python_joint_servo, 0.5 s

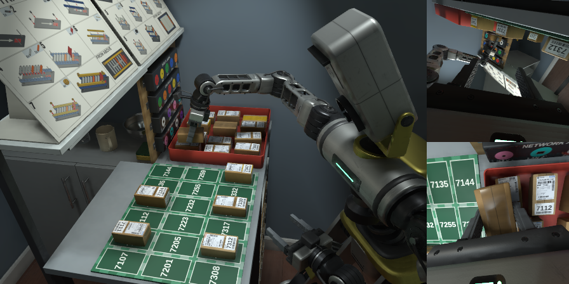R joints 104 93 -95 100 -96 83 23, 403 -524 110, 30 -8 -95, -28 -96 0, 54. L joints 3 47 -57 142 23 -11 3, 243 -37 79, 34 -94 0, 94 34 0, 73. Torso joints 367. Base. Camera 546 568 783, -17 -82 -54, -97 23 -5
right.servo_j([1.822, 1.619, -1.655, 1.739, -1.677, 1.442, 0.398])
right.gripper.move(0.054)
left.servo_j([0.044, 0.812, -0.999, 2.483, 0.397, -0.189, 0.058])
left.gripper.move(0.073)
torso.move(0.367)
base.move(0.000, 0.000, 0.000)

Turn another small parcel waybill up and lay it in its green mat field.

right.servo_j([1.817, 1.507, -1.559, 2.110, -1.718, 1.663, 1.169])
right.gripper.move(0.048)
